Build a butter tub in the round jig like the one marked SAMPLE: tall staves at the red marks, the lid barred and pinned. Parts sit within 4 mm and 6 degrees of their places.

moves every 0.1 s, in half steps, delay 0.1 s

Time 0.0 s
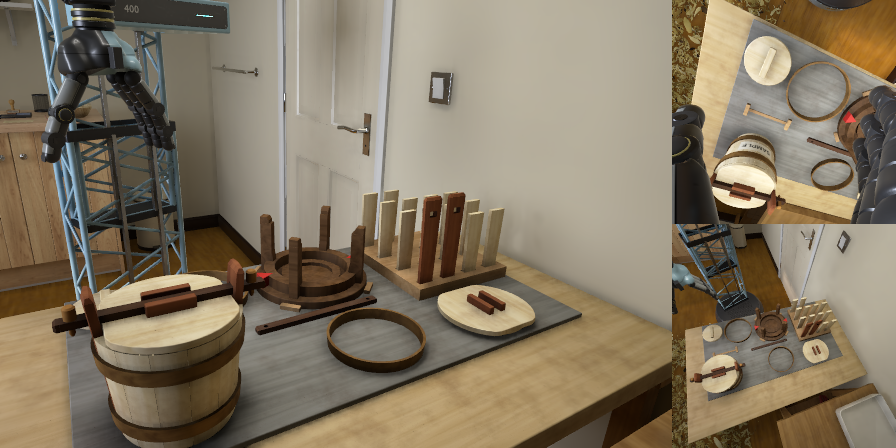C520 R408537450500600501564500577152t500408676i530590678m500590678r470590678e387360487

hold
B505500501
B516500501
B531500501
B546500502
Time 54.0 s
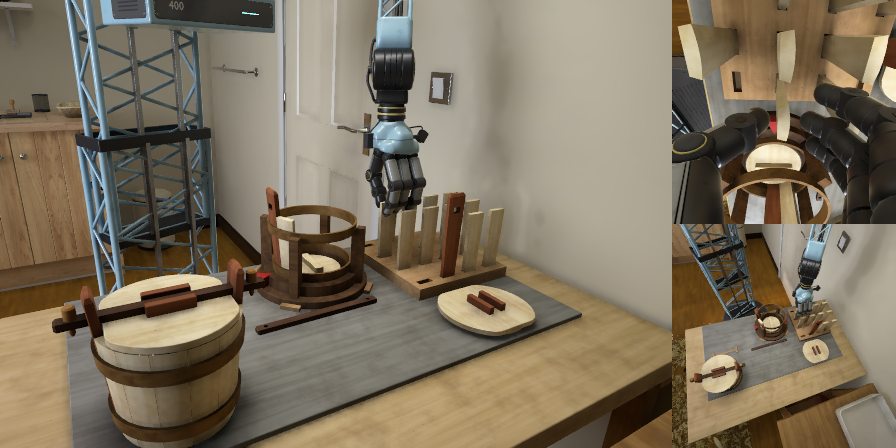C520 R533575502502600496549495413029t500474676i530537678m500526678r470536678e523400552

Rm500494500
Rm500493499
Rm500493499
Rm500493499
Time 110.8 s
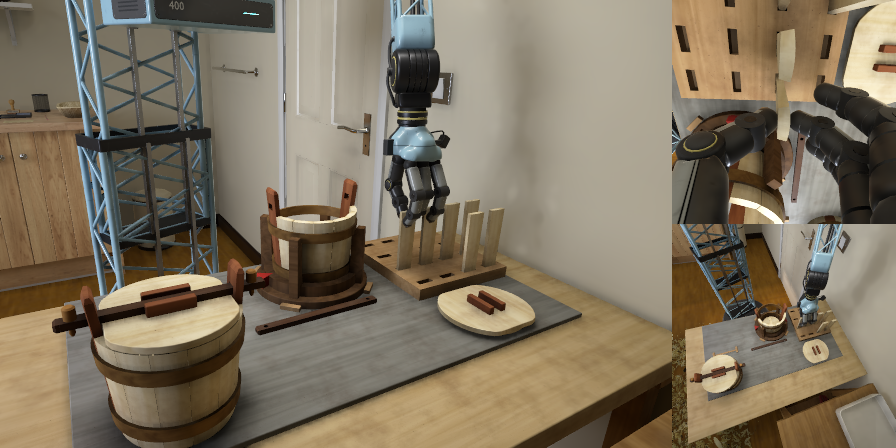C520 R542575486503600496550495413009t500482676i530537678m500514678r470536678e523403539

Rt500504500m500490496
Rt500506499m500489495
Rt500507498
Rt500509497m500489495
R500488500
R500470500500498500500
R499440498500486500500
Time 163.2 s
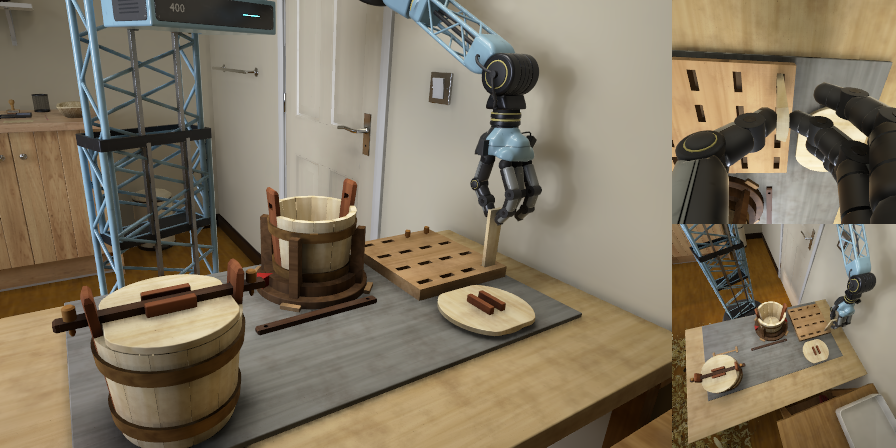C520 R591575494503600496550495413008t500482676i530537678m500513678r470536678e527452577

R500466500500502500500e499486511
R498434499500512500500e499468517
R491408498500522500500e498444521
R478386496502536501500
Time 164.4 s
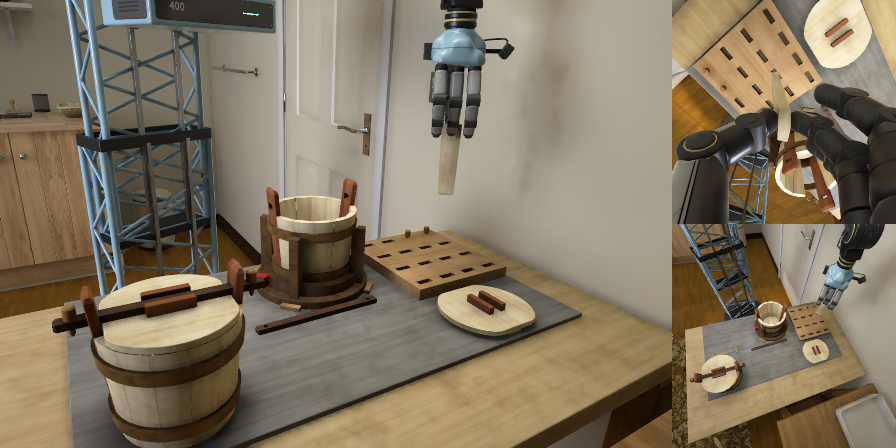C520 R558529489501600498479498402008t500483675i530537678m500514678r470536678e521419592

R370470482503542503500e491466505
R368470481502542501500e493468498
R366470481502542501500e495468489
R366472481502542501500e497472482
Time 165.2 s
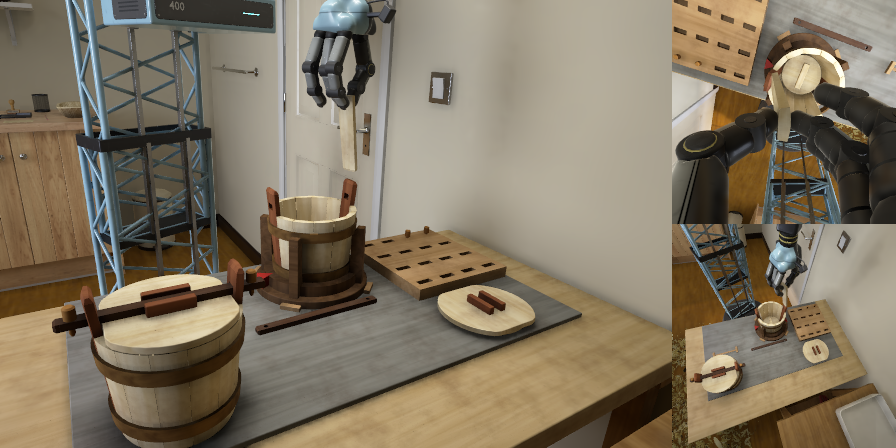C520 R504516483502600501427502432008t500483675i530537678m500514678r470536678e519404589

R366490481502548501500e512492440
R372516482502554499500e521508426
R386544484502558499500e526528414
R414570489502554499500e529552419
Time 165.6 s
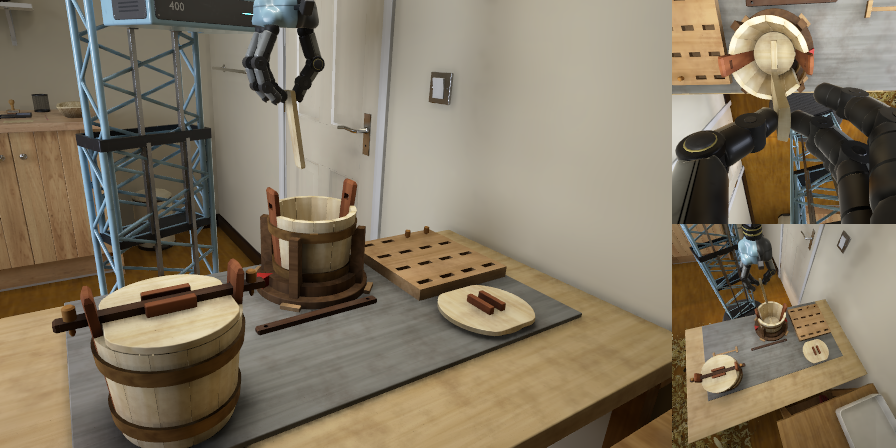C520 R478517480504600501407504463008t500483675i530537678m500514678r470536678e521402577

R446582492500546500500e523562435
R476570496500532500500e519552464
R492546500500518500500
R496520501
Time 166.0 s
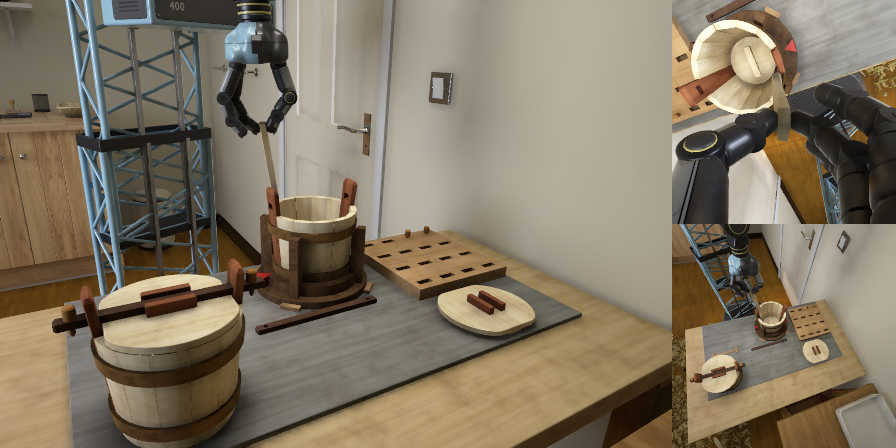C520 R468531478505600501400505491008t500483675i530537678m500514678r470536678e526412563

R498506501
hold
hold
hold
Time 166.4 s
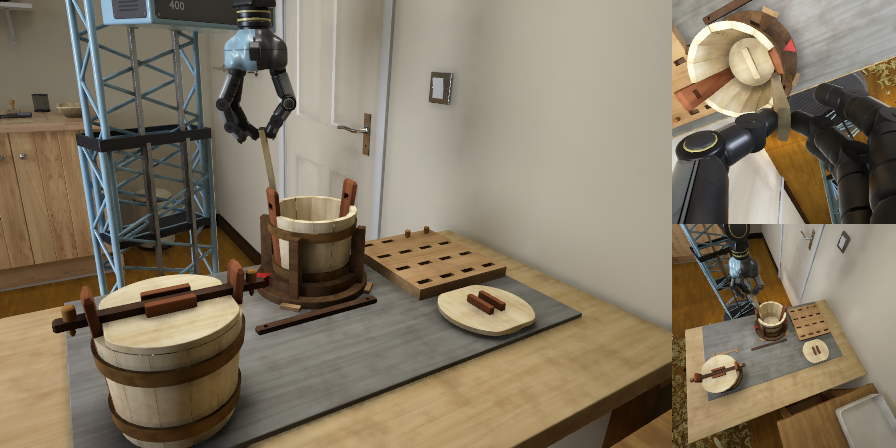C520 R468533479505600500400505493008t500483675i530537678m500514678r470536678e527414562

R502510499498502507500
R506522500497502511500
R509540502498502509500e507540525
R506552500500500506500e506550507
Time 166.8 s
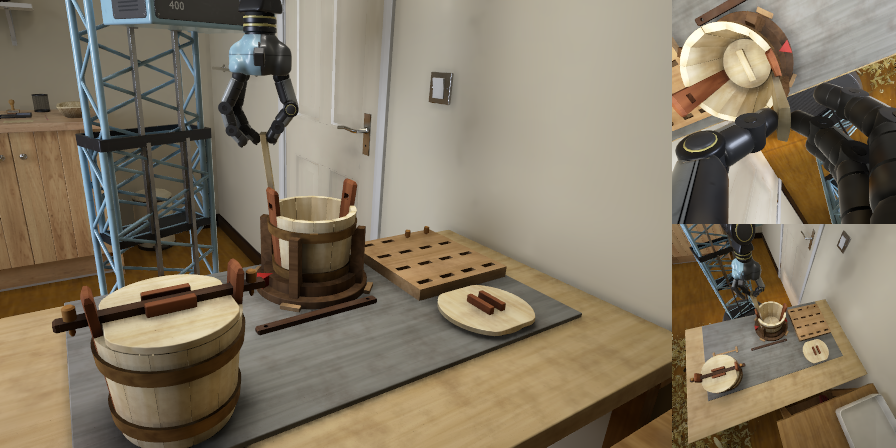C520 R469536479500600499400500494008t500483675i530537678m500514678r470536678e527416565

R506564498e508554498
R506568500e506554492
R507570502e506556492
R506570500e506552492
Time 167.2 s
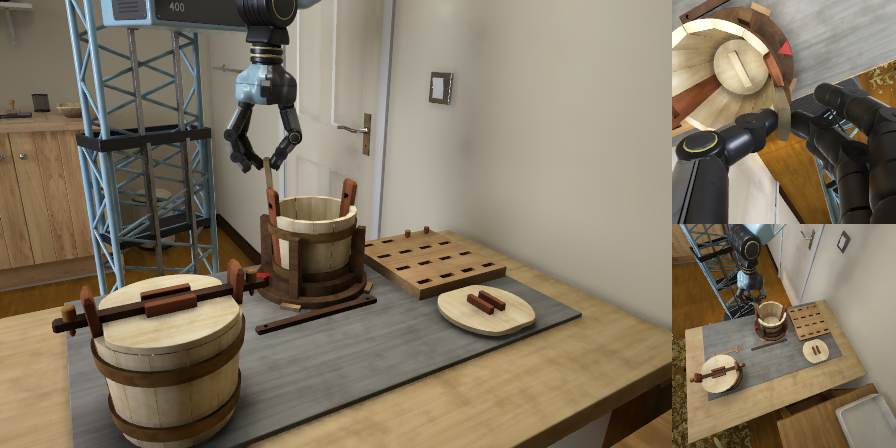C520 R470550479498600500400498494008t500483675i530537678m500514678r470536678e528427565

R506562498e505546495
R506552498e503538495
R504544501e501534498
R502542501e501534498
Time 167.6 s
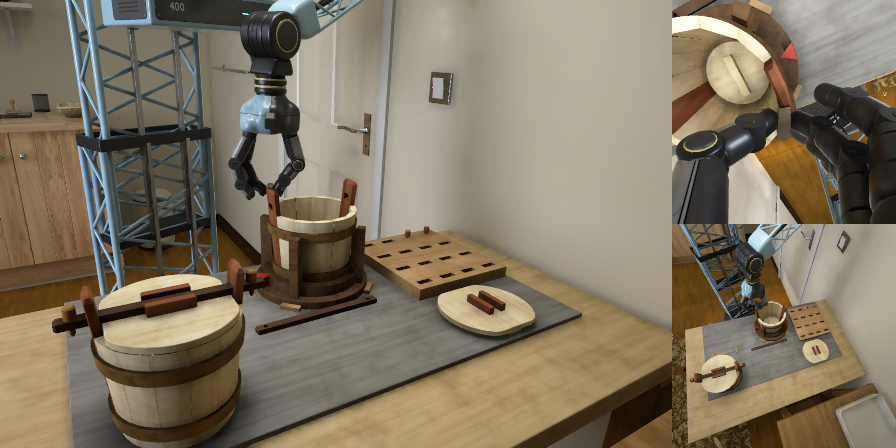C520 R471562479498600499400498494008t500483675i530537678m500514678r470536678e529437564

R500538500
R500536500
R500532500
R502526499e500520500
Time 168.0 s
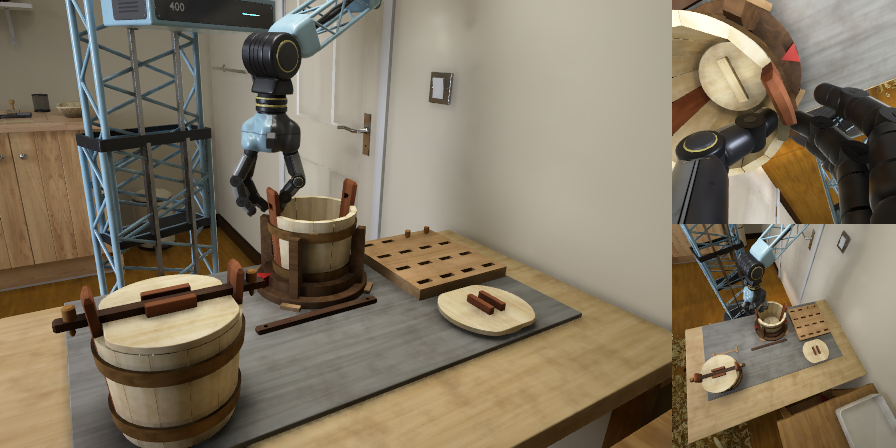C520 R471570479498600499400498494008t500483675i530537678m500514678r470536678e529443563

R500514500e499518502
R500506500e499510504
R500500500e500500500
hold
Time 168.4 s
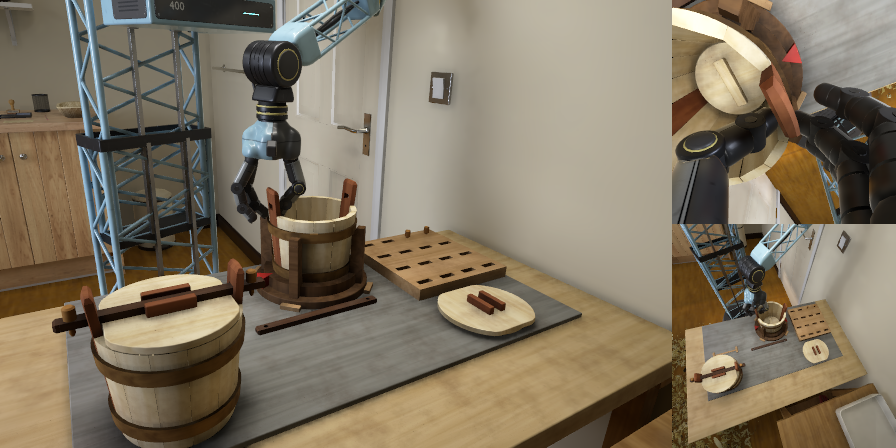C520 R472573479498600499400498494008t500483675i530537678m500514678r470536678e529447563

hold
Rt500491500m500505499
Rt500491499
Rt500493498m500505499
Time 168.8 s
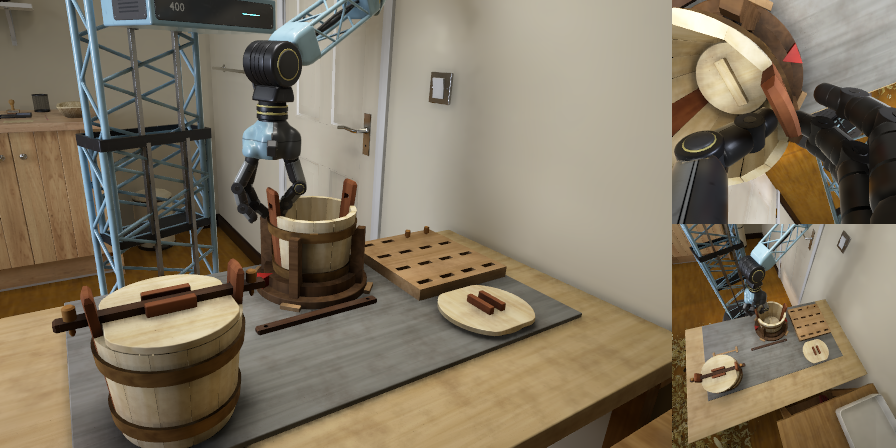C520 R472573479498600499400498494012t500481675i530537678m500515677r470536678e529446562

Rt500492500m500506500
Rt500496501m500508501
Rt500498502m500507501
Rm500505501
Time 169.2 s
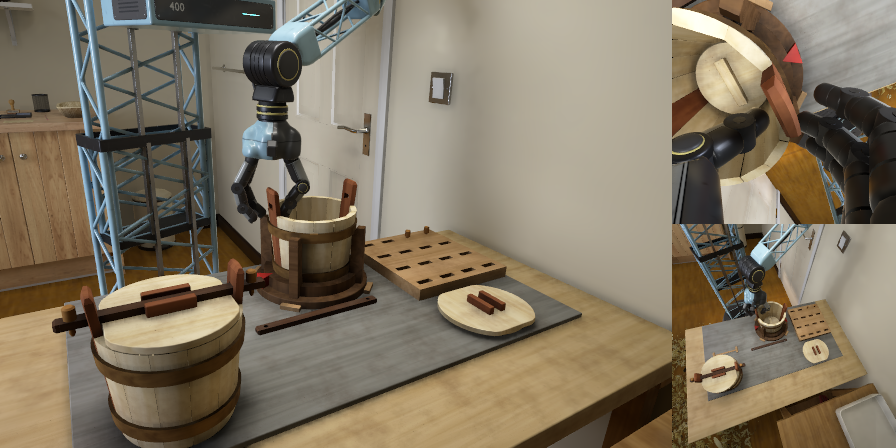C520 R472573479498600499400498494027t500473675i530537678m500523677r470536678e529446562

hold
hold
hold
R498486499t500492500i500496500m500506500r500496500
R498470499t500489500i500499500m500510500r500499500
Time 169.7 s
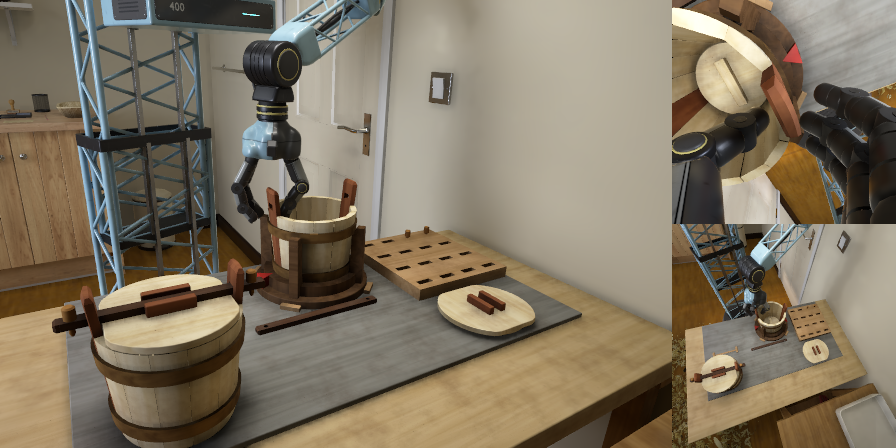C520 R472573479498600499400498494030t500473676i530537678m500526678r470536678e529446562

R496446499t500486500i500503500m500512500r500504500e500462508
R498426501500496500500m500509500
R506406498500492500500e496432522
R517400495500490500500i500502500e492422525
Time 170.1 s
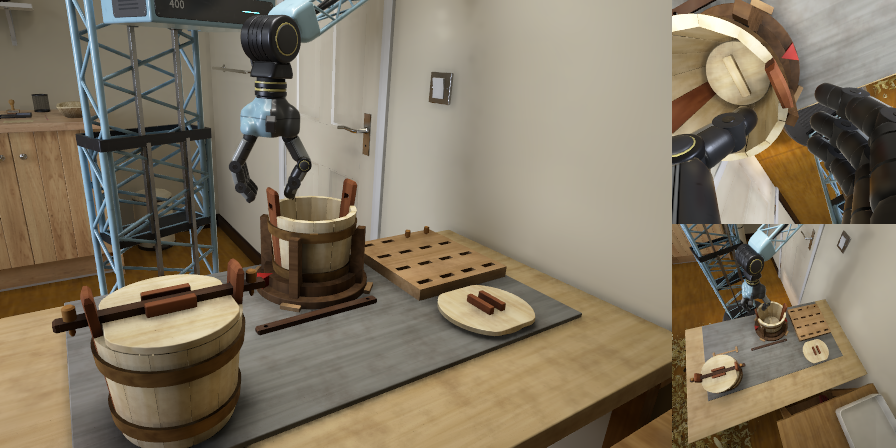C520 R471560479498600499400498492055t500460676i530538678m500538678r470538678e529438564

R542422488500488500500e491438525
R569456481502488499500e493460521
R592502474502488501500e497492513
R610528469500488500500e500512508
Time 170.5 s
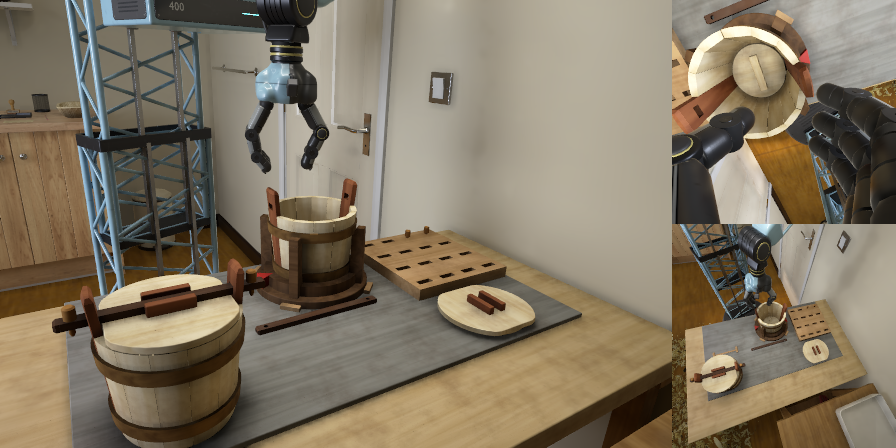C520 R482547476499600499401499484058t500459676i530539678m500539678r470539678e528426569

R617542467500488500500e503528503
R616544470499488498500e503530497
R616546470499488498500e504530486
R616546468499490498500e505534482
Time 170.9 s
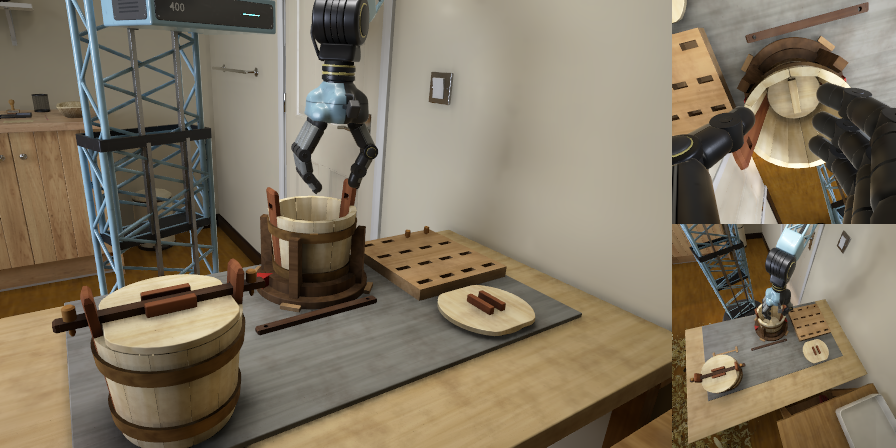C520 R506556470498600499403498475058t500458676i530539678m500539678r470539678e528430569

R616544468499490498500e505540480
R616546470499490496500e504546476
R616546470499488496500e504544470
R616546468499488496500e502546464
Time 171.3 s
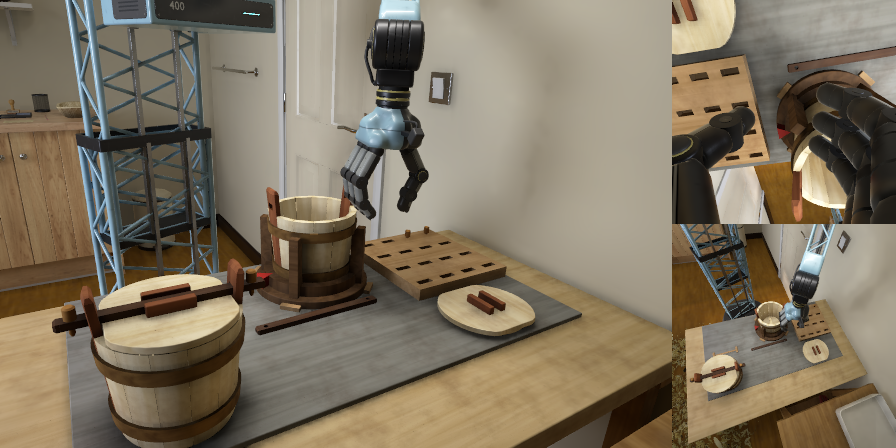C520 R530565463498600500405498468058t500458676i530539678m500539678r470539678e529438565

R616546468499490498500e501550460
R616544470499490498500e501550450
R614546468499488496500e499554444
R614546468499488496500e495556443
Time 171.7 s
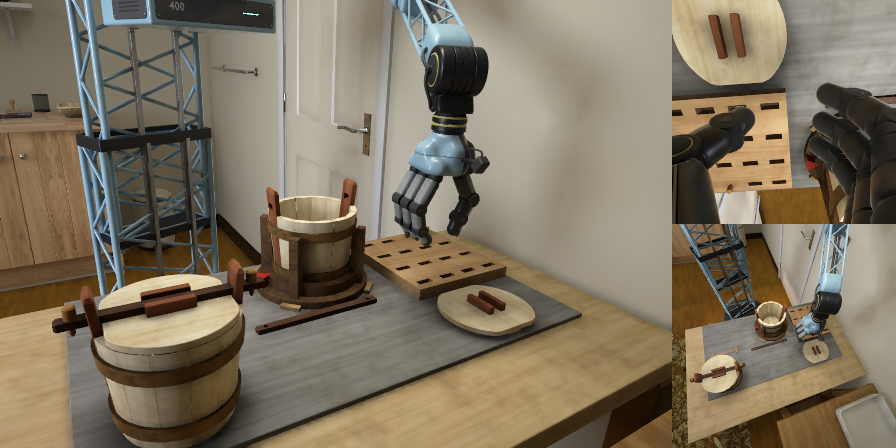C520 R554575457498600500408498461058t500458676i530539678m500539678r470539678e529449556

R606550470501490496500e492560434
R592554474501490496500e487558437
R561568481499490496500e486560444
R531576491499492496500e485556461
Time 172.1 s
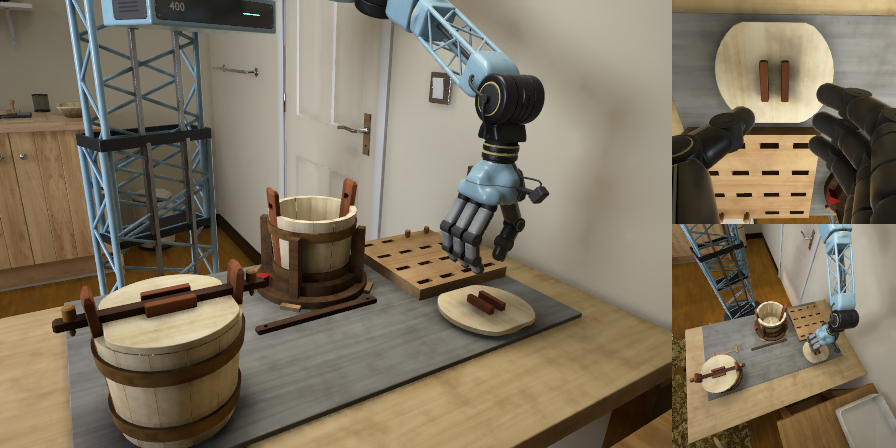C520 R575585451498600500411498454058t500458676i530539678m500539678r470539678e528462543

R509566495e487544475
R501544498e491528490
R499520498
R498508501
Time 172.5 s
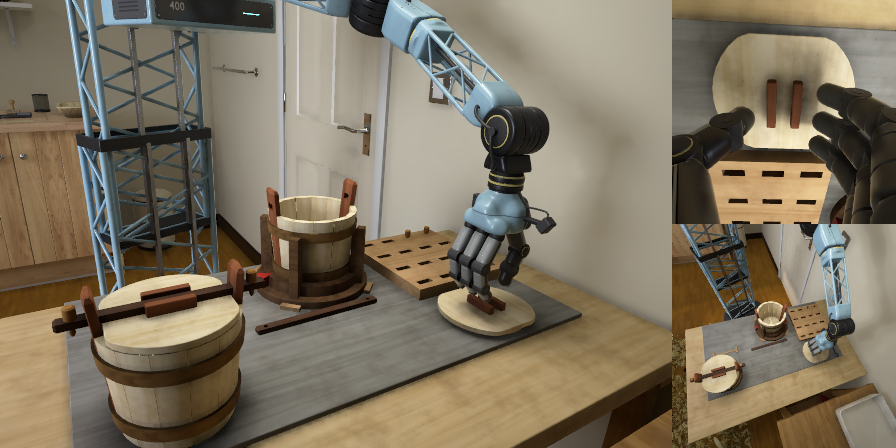C520 R577597450499600500413499451058t500458676i530539678m500539678r470539678e525471536

R500500500499498498500
hold
hold
R498508499
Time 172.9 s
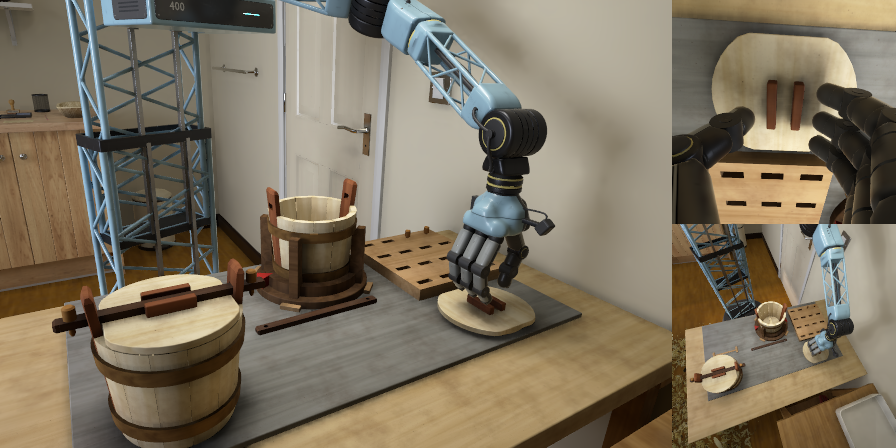C520 R577598450500600500413499451058t500458676i530539678m500539678r470539678e525472537

R498516499502502499500
R498526499
R499530498
R499528498
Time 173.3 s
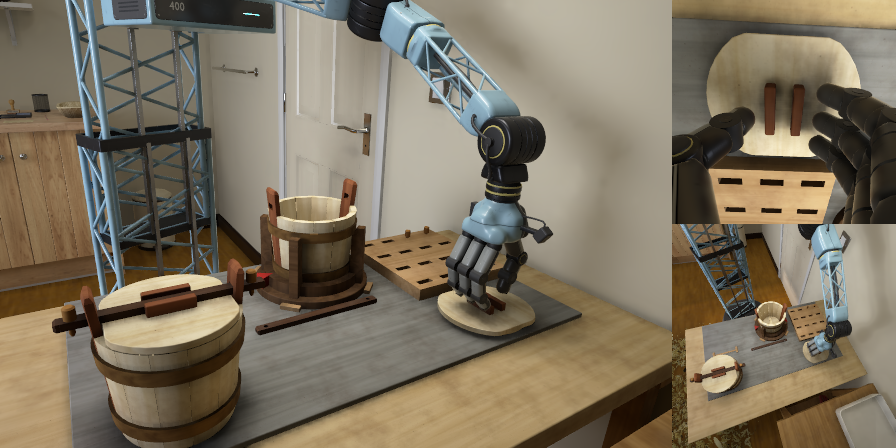C520 R577602450500600500413500451058t500458676i530539678m500539678r470539678e524473535

R500522500
hold
hold
R500504500
hold
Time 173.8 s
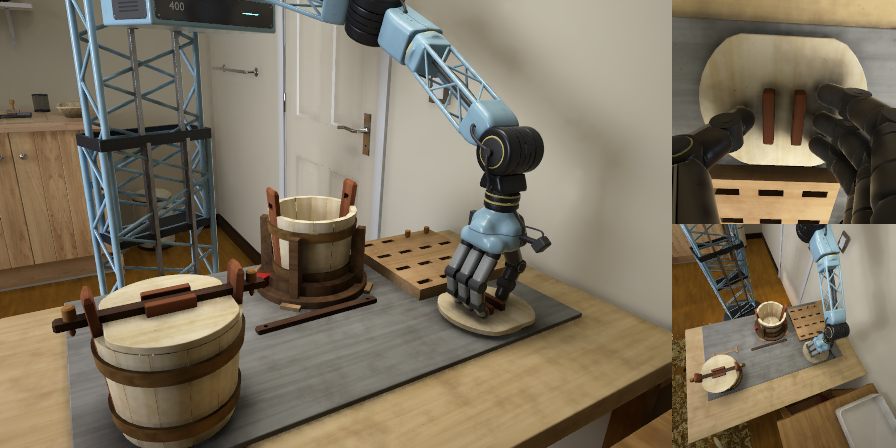C520 R577605450500600500413500451058t500458676i530539678m500539678r470539678e523476533

Rt500502500i500499500m500499500r500498500
Rt500506500i500495500m500495500r500495500
Rt500509500i500492500m500491500r500491500
Rt500512500i500489500m500488500r500488500
Rt500506499i500498500m500498500r500498500
R498504499t500517495i500493498m500493498r500493498
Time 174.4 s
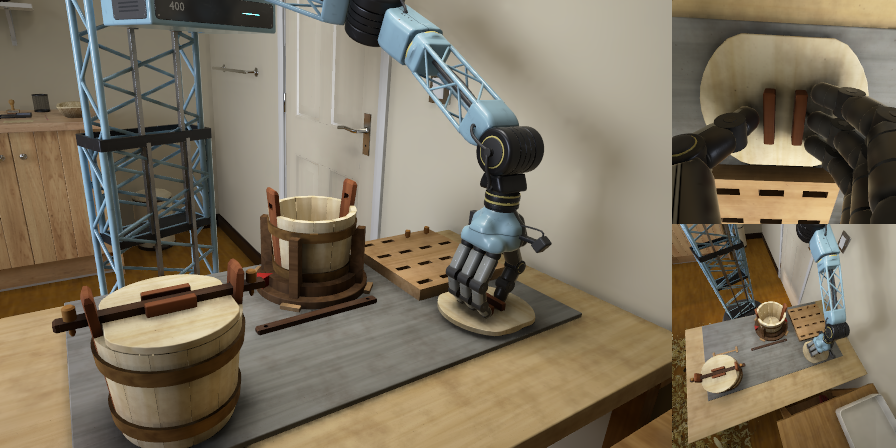C520 R577605450500600500413500451045t500464676i530532678m500532678r470532678e523476533

Rt500524492i500489497m500489497r500489497
Rt500525491i500487497m500487497r500487497
R498500499t500525491i500486497m500486497r500486497
R498490499
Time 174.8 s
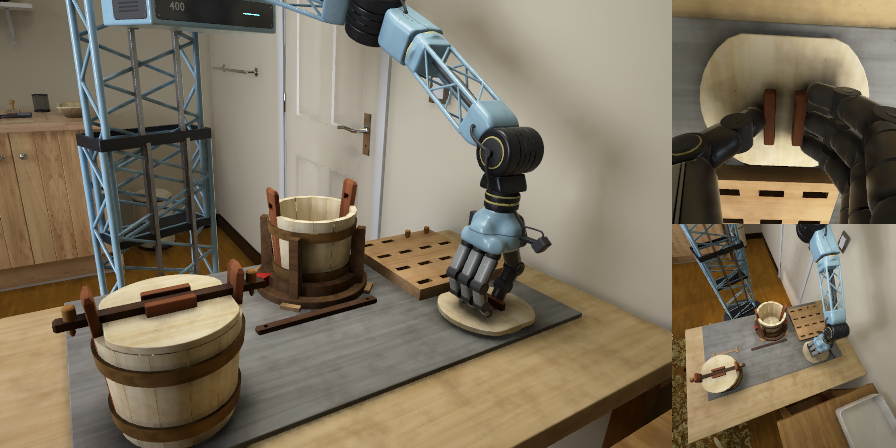C520 R577605450500600500413500451037t500470675i530529677m500529677r470529677e523476533

R498478499e505490511
R500460500500498500500
R498448501500494500500
R498426501500482500500
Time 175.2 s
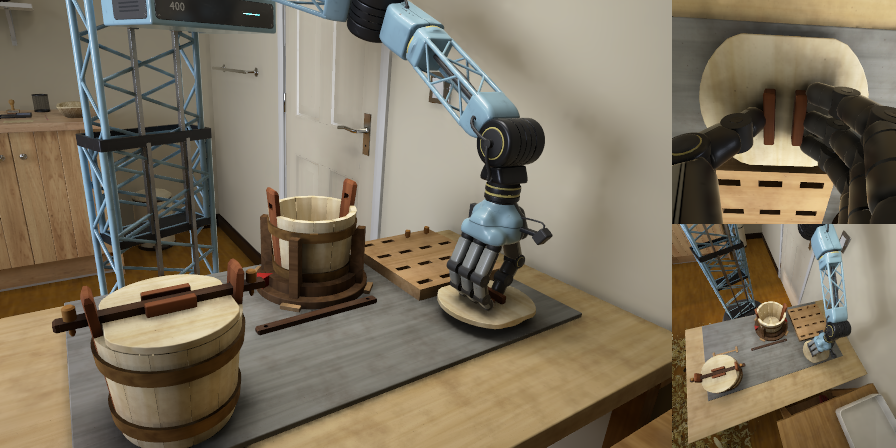C520 R577600450500600500413500450036t500470675i530529678m500529678r470529678e524474535

R492406502500470500500e518438536
R479388508500458500500
R462386513499452502500
R443390520499448502500e513410563
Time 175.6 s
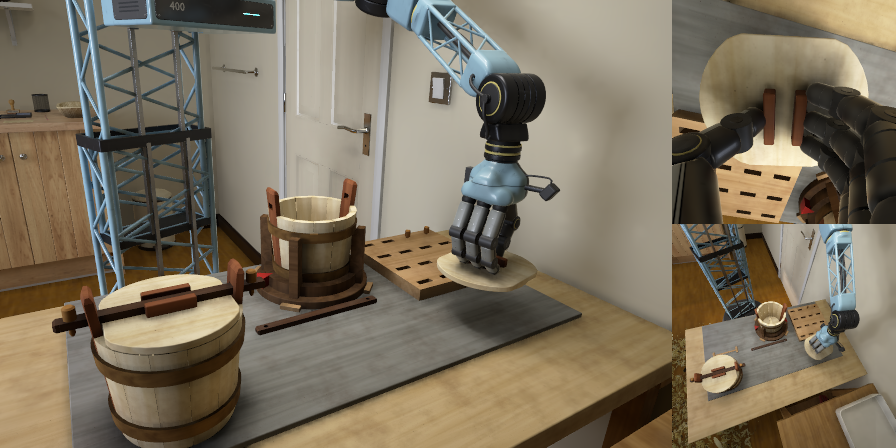C520 R574580451501600500427501431036t500470675i530529678m500529678r470529678e528461542

R426400525501446502500e508420566
R413414531501446502500
R403426533501448504500
R396438535501450504500e496432553
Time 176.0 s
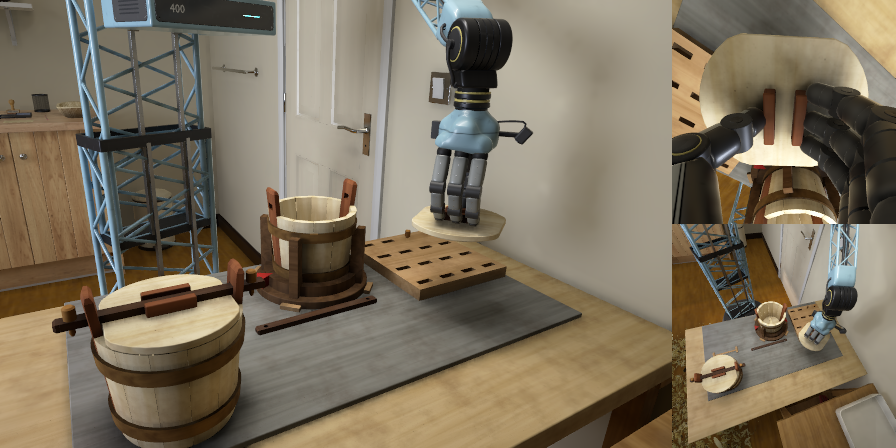C520 R558561457501600499458500409036t500470675i530529678m500529678r470529678e530443555

R388448538501452504500e494442552
R385460541499454504500e492448546
R385466541501456502500e491454542
R383472541501458502500e490462540
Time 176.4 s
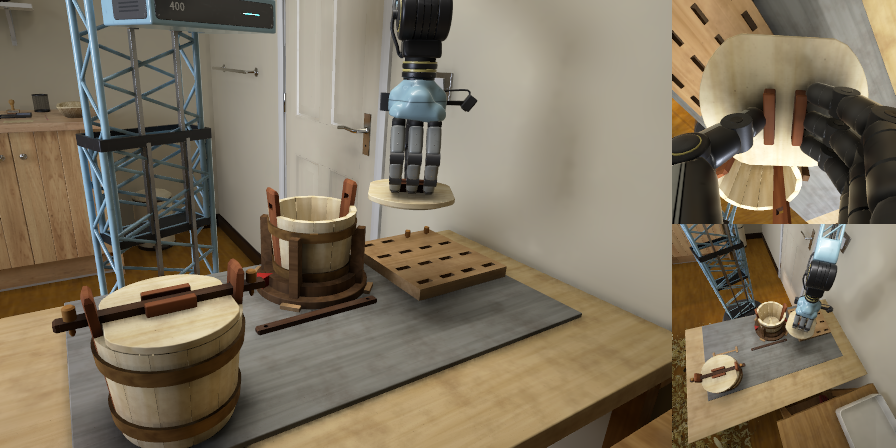C520 R536551465501600499491499400036t500470675i530529678m500529678r470529678e528429566

R381474542501458504500e491466534
R381476542501458504500e492470529
R382476539501458504500e492474525
R388480538501460502500e494482514
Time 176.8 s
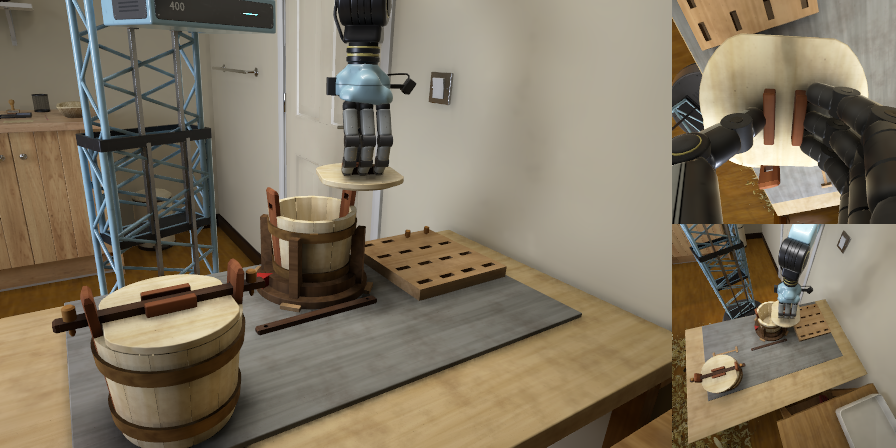C520 R512546474501600499522499402036t500470675i530529678m500529678r470529678e527421573

R401486534501464502500e496490514
R428504524501470502500
R456522514501476504500
R480530503501486504500
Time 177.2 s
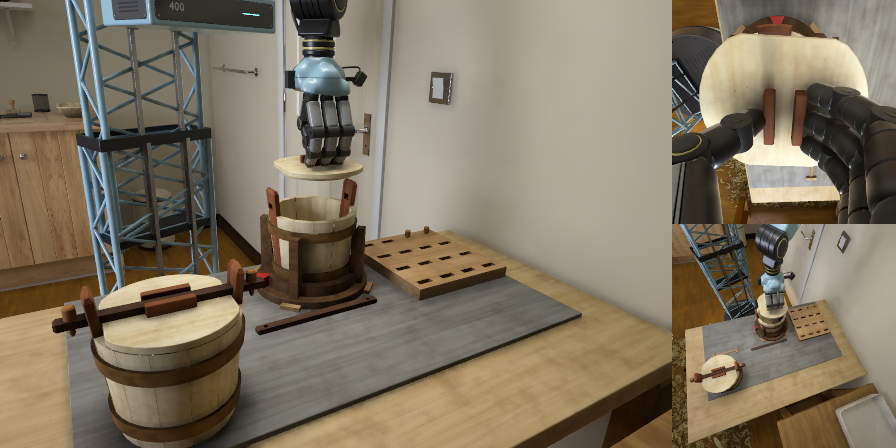C520 R495544480501600499543498410036t500470675i530529678m500529678r470529678e526419576

R494528500501494502500
R498516501
R500504500
hold
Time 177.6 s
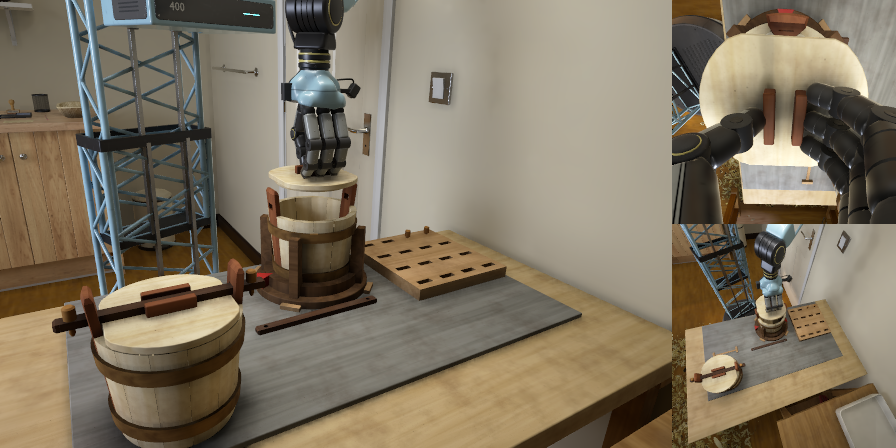C520 R492550480500600499549499413036t500470675i530529678m500529678r470529678e526423575

hold
R500510500502500499500e503512495
R500524500501500498500e504524493
R500540500e504534486
R498548501e504536486
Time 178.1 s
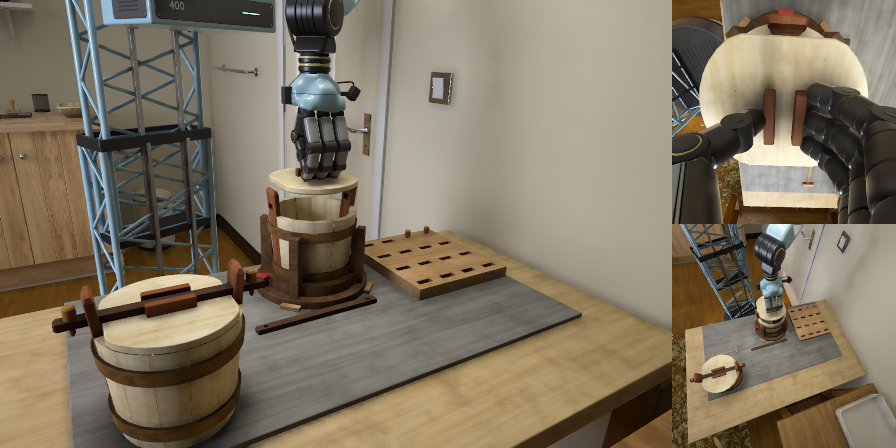C520 R493551480500600500549500413036t500470675i530529678m500529678r470529678e527425574

R500546500e504536493
R500542500e502538493
R499532498
R498524501
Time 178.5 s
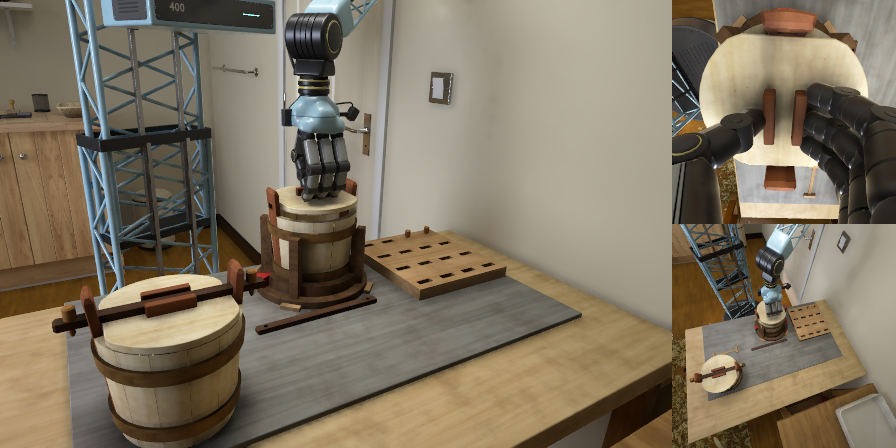C520 R493562480501600500549500413036t500470675i530529678m500529678r470529678e528433573

R498512501
hold
hold
hold
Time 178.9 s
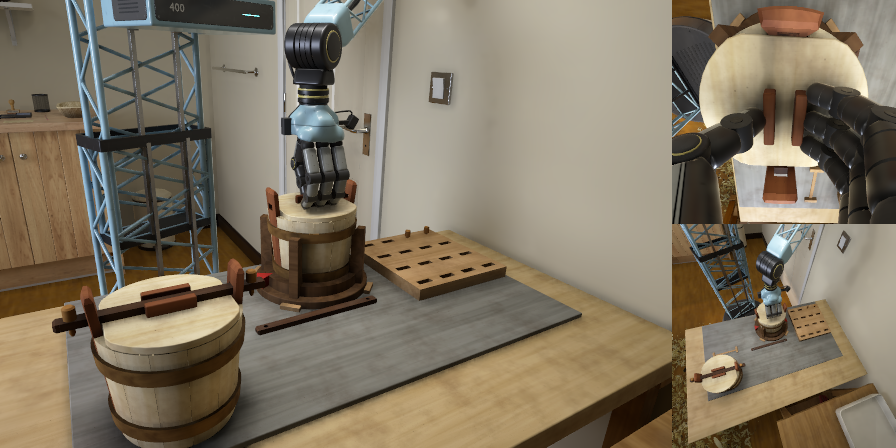C520 R492565480501600500549500413036t500470675i530529678m500529678r470529678e528435572

R499502498t500520493i500489497m500490497r500490497
Rt500508498i500496499m500496499r500496499
Rt500499500i500501500m500501500r500501500
hold
Rt500499500i500501500m500501500r500501500
Rt500499500i500501500m500501500r500501500
Rt500497500i500503500m500503500r500503500
Rt500493500i500506500m500507500r500507500
Rt500491500i500506500m500509500r500509500
